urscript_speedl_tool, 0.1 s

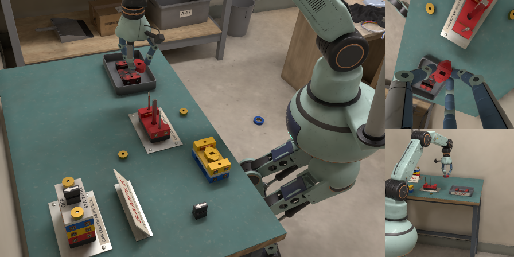R -112 652 968, 0 100 0, -92 0 -40, 25, tips 0 -38 148, 10 6 148, -10 6 147. Camera 796, 6 68 74, 100 -9 0

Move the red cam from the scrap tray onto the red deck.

speedl(in_tool([0.233, 0.005, 0.001, -0.01, 0.02, -0.04]), a=5)
rq_move(237)
set_thumb([0.000, 0.000, 0.000])
set_index([0.000, 0.000, 0.000])
set_middle([0.000, 0.000, 0.000])
